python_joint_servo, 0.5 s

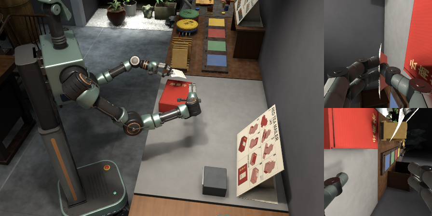R joints 36 13 64 74 -76 -74, 692 -143 1000, 40 83 -39, 14 36 92, 91, tips 0 -54 145, 12 53 147, -12 54 146. L joints 10 -2 98 47 -45 -51, 664 106 1005, 82 -54 -22, -16 15 -97, 0, tips 0 9 146, 12 -4 145, -12 -3 145. Torso joints 750. Base. Camera 61 -1284 2054, 27 69 -67, 93 -37 -1
right.servo_j([0.633, 0.220, 1.110, 1.291, -1.326, -1.292])
right.gripper.move(0.091)
right.move_thumb(0.000, -0.054, 0.145)
right.move_index(0.012, 0.053, 0.147)
right.move_middle(-0.012, 0.054, 0.146)
left.servo_j([0.183, -0.039, 1.707, 0.822, -0.789, -0.882])
left.gripper.move(0.000)
left.move_thumb(0.000, 0.009, 0.146)
left.move_index(0.012, -0.004, 0.145)
left.move_middle(-0.012, -0.003, 0.145)
torso.move(0.750)
base.move(0.000, 0.000, 0.000)

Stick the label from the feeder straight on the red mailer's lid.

right.servo_j([0.631, 0.227, 1.109, 1.302, -1.327, -1.296])
right.move_thumb(0.000, -0.054, 0.146)
right.move_middle(-0.012, 0.053, 0.146)
left.servo_j([0.181, -0.051, 1.712, 0.807, -0.792, -0.881])
left.move_thumb(0.000, 0.000, 0.143)
left.move_index(0.012, 0.003, 0.142)
left.move_middle(-0.012, 0.005, 0.141)
base.move(0.010, 0.047, 0.082)
